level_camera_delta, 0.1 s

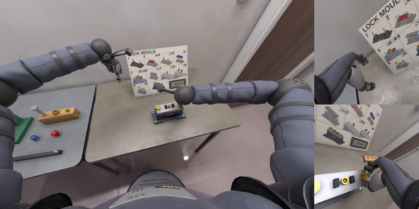R 136 457 386, 4 100 9, 42 -10 90, 15, tips 9 31 123, 26 63 126, 6 58 123, -10 43 56, -22 42 51. L -223 369 520, 0 100 1, 24 1 -97, 67, tips 15 -6 124, 24 -88 125, 7 -88 125, -10 -40 66, -22 -39 60. Camera 563, 0 77 63, 100 0 0

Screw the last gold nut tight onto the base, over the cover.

R497499500500519500485t514521493i496487496m500495498r500499500l500500500 L500500500500500500500t500500500i500500500m500500500r500500500l500500500
